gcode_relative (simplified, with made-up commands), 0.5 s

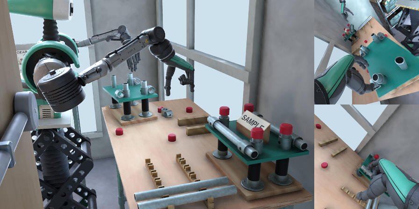R 458 -346 283, 0 0 -100, 99 16 0, 55, tips 15 -1 124, 15 94 126, 6 44 75, -10 40 67, -21 39 59. L 409 342 237, 9 0 -100, -13 99 -2, 53, tips 15 -12 124, 24 -81 125, 6 -81 125, -10 -41 66, -22 -39 60. Base. Camera 125 -1296 566, 24 92 -32, 96 -26 -3

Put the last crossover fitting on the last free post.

T1 G91 G1 X0.0 Y0.0 Z0.0 A0.0 B0.0 C0.0 S54.5
T2 G91 G1 X0.0 Y0.0 Z0.0 A0.0 B0.0 C0.0 S53.6
M100 (base) 3.2 -0.2 -12.4
